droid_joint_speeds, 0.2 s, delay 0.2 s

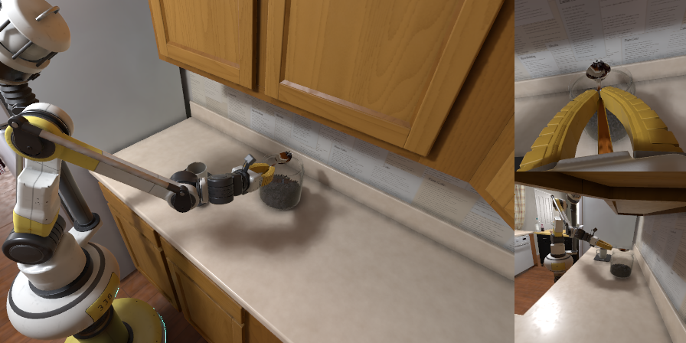R joints -22 25 127 64 48 108, 618 426 207, 37 87 -33, 92 -38 1, 1. Torso joints 79. Camera 758 -355 859, -18 75 -64, 97 25 2

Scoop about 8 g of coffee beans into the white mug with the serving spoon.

[0.00, 0.00, 0.04, 0.02, -0.04, -0.04, 1.00, 0.000]
